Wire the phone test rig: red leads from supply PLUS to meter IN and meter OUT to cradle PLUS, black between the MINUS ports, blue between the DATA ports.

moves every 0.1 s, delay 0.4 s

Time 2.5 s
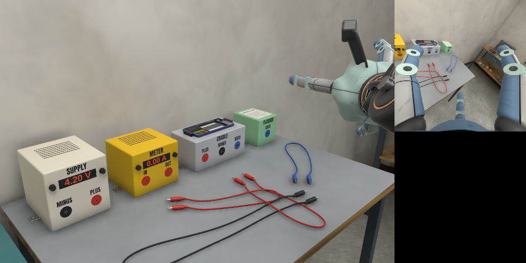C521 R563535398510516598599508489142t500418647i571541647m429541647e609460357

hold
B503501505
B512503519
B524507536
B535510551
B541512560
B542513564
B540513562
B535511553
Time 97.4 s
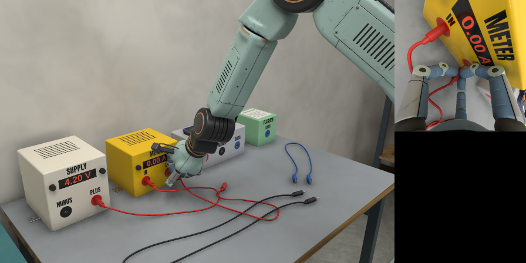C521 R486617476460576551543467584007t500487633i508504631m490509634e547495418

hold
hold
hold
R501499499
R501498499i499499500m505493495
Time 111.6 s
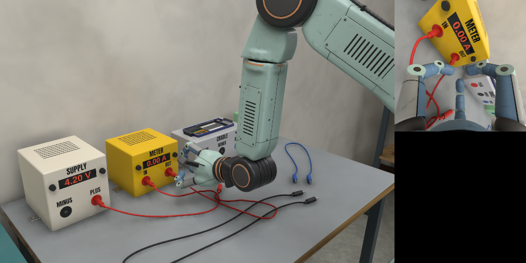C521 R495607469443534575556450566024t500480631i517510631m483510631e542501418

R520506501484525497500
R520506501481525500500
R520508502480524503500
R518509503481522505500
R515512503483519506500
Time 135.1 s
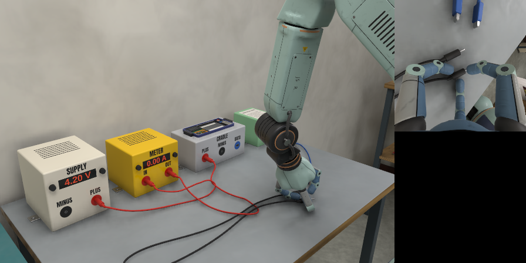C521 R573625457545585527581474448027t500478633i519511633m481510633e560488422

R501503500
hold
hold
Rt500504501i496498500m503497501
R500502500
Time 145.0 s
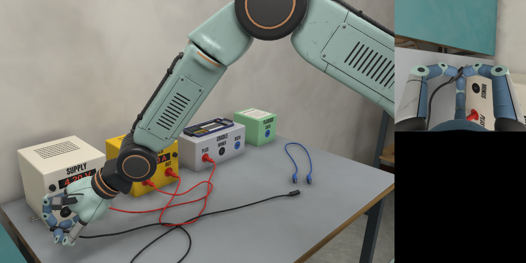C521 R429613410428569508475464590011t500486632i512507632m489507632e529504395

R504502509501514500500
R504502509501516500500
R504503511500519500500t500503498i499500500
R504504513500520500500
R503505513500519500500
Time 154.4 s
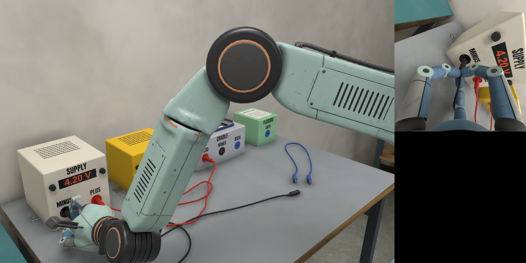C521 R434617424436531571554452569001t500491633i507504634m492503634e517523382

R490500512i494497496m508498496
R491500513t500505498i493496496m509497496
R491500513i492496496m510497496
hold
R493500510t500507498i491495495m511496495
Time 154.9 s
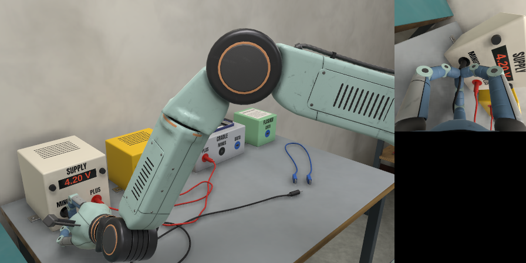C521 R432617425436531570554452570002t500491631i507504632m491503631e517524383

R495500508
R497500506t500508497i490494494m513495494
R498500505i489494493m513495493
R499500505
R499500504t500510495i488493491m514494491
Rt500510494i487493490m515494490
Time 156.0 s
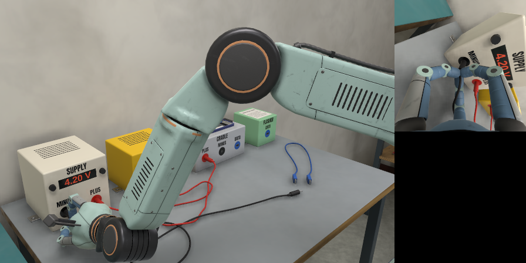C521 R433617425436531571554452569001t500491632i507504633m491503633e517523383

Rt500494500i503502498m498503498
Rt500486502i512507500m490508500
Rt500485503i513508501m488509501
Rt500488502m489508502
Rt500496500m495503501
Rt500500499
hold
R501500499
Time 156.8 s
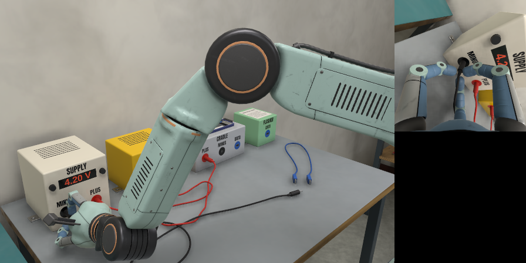C521 R432617426436531571554452569024t500479634i517510632m483509632e517524383

R503500497
R505499495
R506497494
R506495493
R505494494
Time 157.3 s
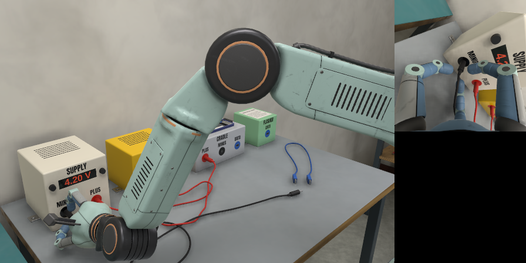C521 R433617425436531571554452569030t500477633i520512633m480511633e517523383

R502496497
R501499499
hold
hold
R503487497t500501500i499500500m501500500
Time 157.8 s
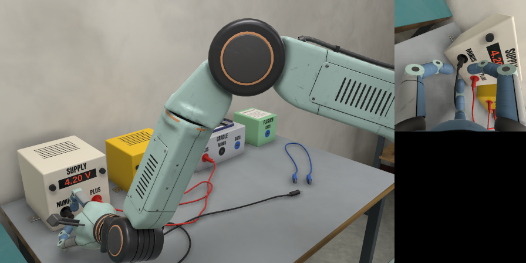C521 R435615422436531571554452569030t500477633i520512633m480511633e518520381

R508474493499499500500i498499500
R518465493497501499500
R530465497496504498500i499499500
R542476506495507496500
R551491515493510493500
R554500519492512492500
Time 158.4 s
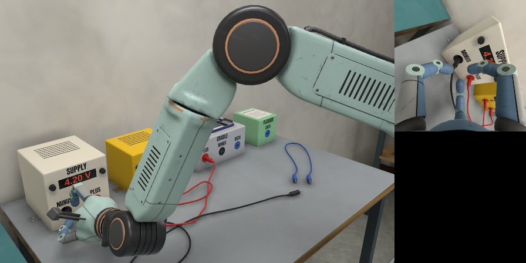C521 R437609421436531570554453570029t500478633i520512633m480511633e520514380

R556502520491514493500
R555503521491516494500
R556503521490518495500
R555503521490520496500
R555503521489521497500
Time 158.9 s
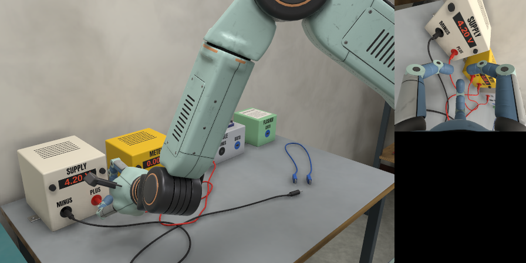C521 R464600426451546574560456567028t500478633i519511633m481511633e534492383

R555503521489522498500
R555503521489524499500
R555503521489525500500
R555503522490526501500
R556503522491527502500
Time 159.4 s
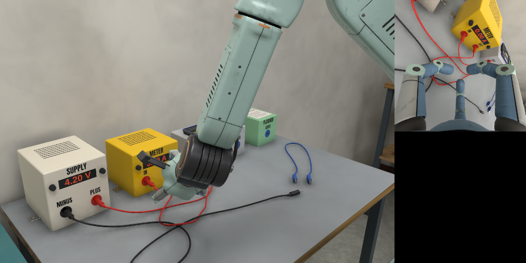C521 R492601436477561576576462553028t500478633i519511633m481511633e543485388

R555503521491527503500
R555503521492527504500
R556503522494527504500
R556503522495527503500
R554505521496526503500
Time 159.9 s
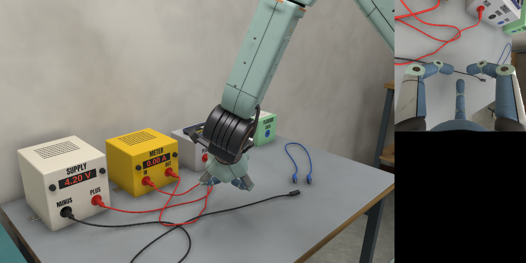C521 R526603448512576564595472516028t500478633i519511633m481511633e556477398

R544513517496521501500
R532522513496516499500
R517526508496510497500
R505524503497504497500
R500515500
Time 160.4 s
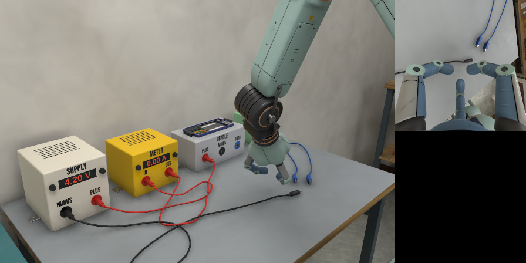C521 R554605458531583546594479475028t500478633i519511633m481511633e565475407

hold
R500500499500500500500
hold
hold
R505504504500503500500
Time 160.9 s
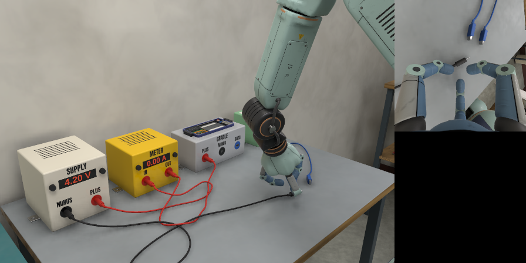C521 R563617461540585535588474461028t500478633i519511633m481511633e561483417

R511508508500505500500
R514510510500506500500
R512510510500506500500
R507510506
R502509502
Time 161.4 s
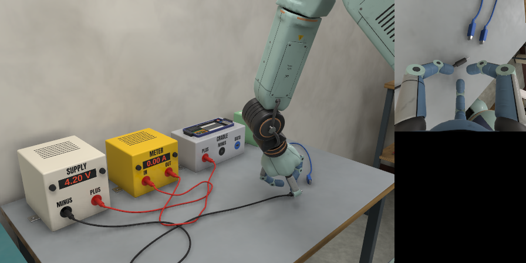C521 R564617462541585534588474460028t500478633i519511633m481511633e561484418

R500508500
R500507500
R500506500
R500505500
R500503500m500499500
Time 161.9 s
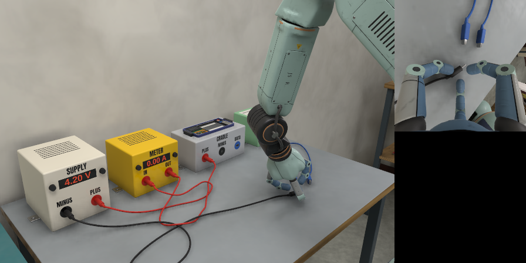C521 R568623465544585531584473453028t500478633i519511633m481511633e560488423

hold
hold
Rt500504501i495498500m503497501
hold
Ri495497500m503497501
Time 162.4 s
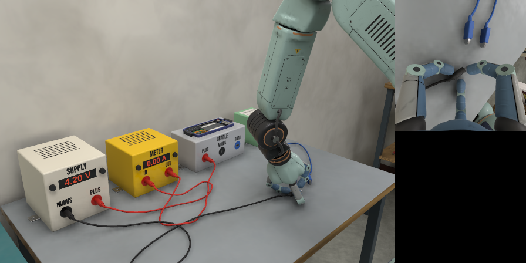C521 R568625465543585531584474453027t500479632i519511633m482512632e559490424

R501503500t500504500i495497500m504496500
R501504500t500504500i496497500m504496500
Rt500504500i500499500m504496500
R501504500t500499500m504497500
Rt500500499i499499499m500499499
R501504500t500502499i496498498m502498498
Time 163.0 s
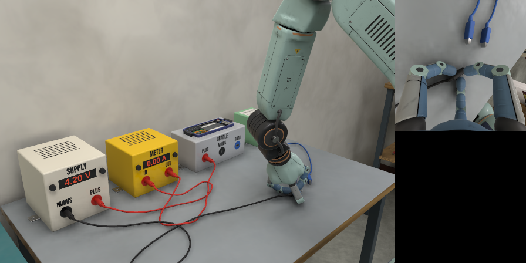C521 R568625465543585531585474453016t500484633i514508633m487509633e559490424

Rt500503499i494497497m503497497
Rt500503499
Ri497498499
R501503500i499499501m503496497
R501500500i500500502
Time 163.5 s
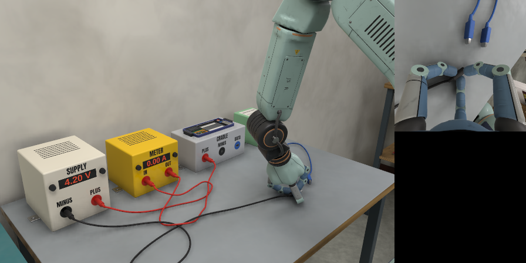C521 R568626465543585531584474453013t500485632i513507632m490507632e559490425

R501496500
R501492500t500503498m504495496
R500489500t500504498
R500487500i499500500
R500486500
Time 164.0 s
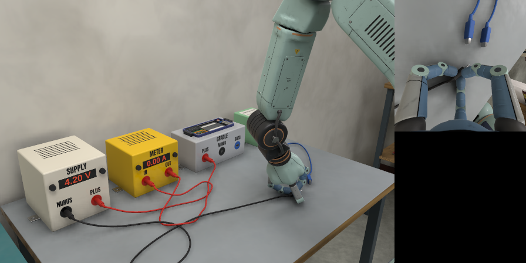C521 R568625465543585531584474453010t500485632i510505630m489507632e559490424

R500488500m504494495
R500490500
R500494500
hold
R500500500
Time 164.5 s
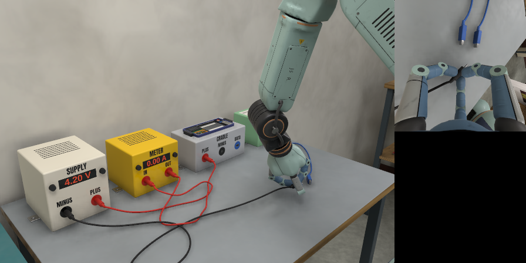C521 R568618465543585531584474453010t500486632i510506631m489507632e563485421

hold
Ri500500501
hold
R500500501500499500500
R498499505500494500500
R495498511501489499500
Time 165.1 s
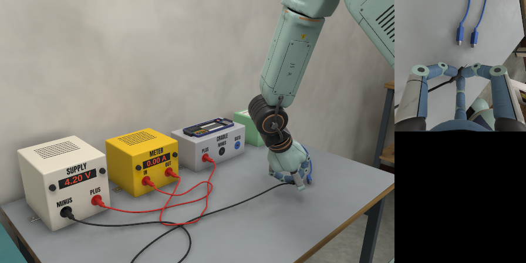C521 R568617465543585531584474453010t500486632i510506631m489507632e563484420

R492496516501482499500
R488495520501476499500
R487495524502473498500
R485496525503472498500t500504497m505493494
R484497524504471499500t500505497m506493494
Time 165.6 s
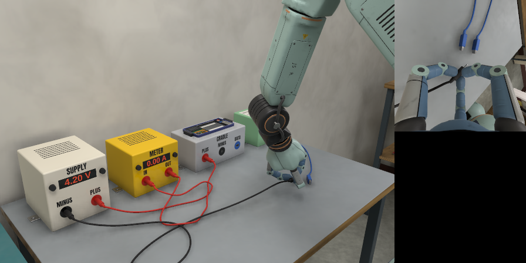C521 R566616470539584538591473468010t500486632i510506632m489507632e564483420

R484497523504471499500i499499499m507492493
R484497522504473500500i498499499
R485498521504475500500
R485500519503477500500i499499500
R485500517503478500500t500506496
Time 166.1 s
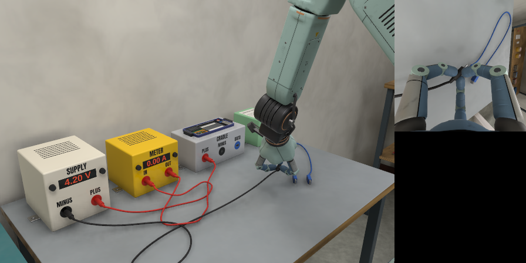C521 R558614482519581556595470511010t500486632i510506632m489507632e566483421

R484500515504478501500
R483500514504479502500
R481500515504479502500
R479500515504478501500
R478501516504479502500
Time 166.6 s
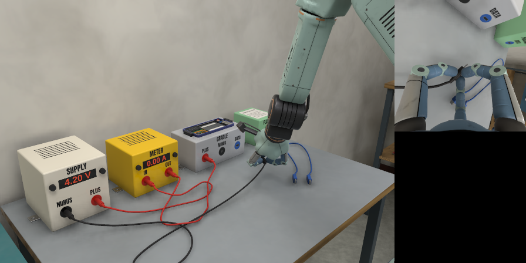C521 R549613493492577563581468549009t500486632i510505631m489507632e569484425

R478501517503480502500t500505497i500500501
R479504516503481502500
R481507514502484502500
R484508512502488502500
R488507509501491501500i501500501m506493494
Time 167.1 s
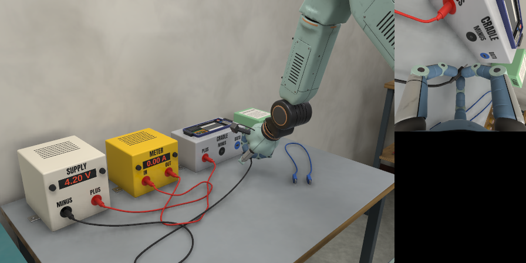C521 R537613501466572560557466574009t500486632i510506631m489507632e572488431

R493504505t500504498i502501501m505494495
R498500502501498500500
hold
hold
hold
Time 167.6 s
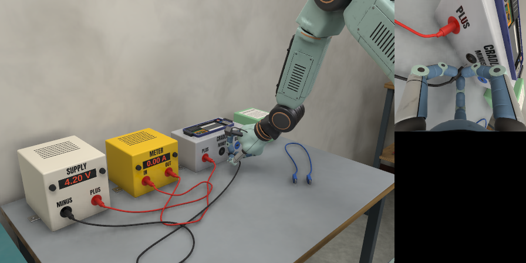C521 R528617508451570552539464585010t500486632i510506632m489507632e572495438

R498501501501500502500
R496502503503500503500
R496502504504500504500
R496501504504501504500
hold
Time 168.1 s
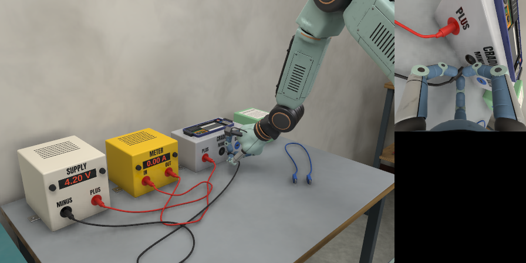C521 R528617508450569552538464585011t500486632i511506632m489507632e572496438

hold
hold
hold
hold
R499502500
